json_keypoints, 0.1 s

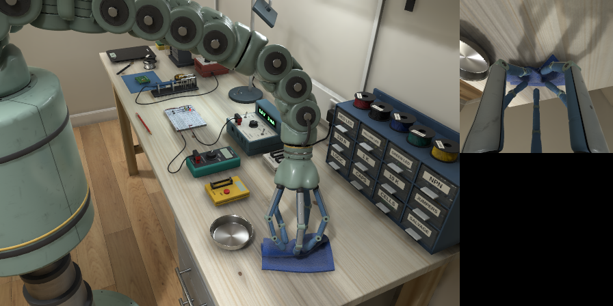R 165 -588 32, -35 -13 -93, -50 -81 30, 41, tips 0 -26 192, 25 -8 191, 16 22 191, -16 22 191, -25 -8 192. Camera -424 -658 665, 77 29 -56, 35 -94 0
{"arm": {"points": [206.6, -572.4, 143.5, 179.9, -563.3, 22.9, 149.7, -613.0, 41.3], "thumb": [0.0, -26.1, 191.6], "index": [25.0, -8.1, 191.4], "middle": [15.8, 21.7, 190.9], "ring": [-15.9, 21.9, 191.3], "little": [-25.1, -8.2, 191.7]}}

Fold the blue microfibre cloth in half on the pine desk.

{"arm": {"points": [188.3, -578.2, 143.4, 161.5, -569.2, 22.9, 131.2, -618.9, 41.4], "thumb": [0.0, -26.2, 191.6], "index": [25.0, -7.8, 191.5], "middle": [15.6, 22.0, 190.9], "ring": [-15.5, 21.9, 191.2], "little": [-25.7, -8.5, 191.9]}}
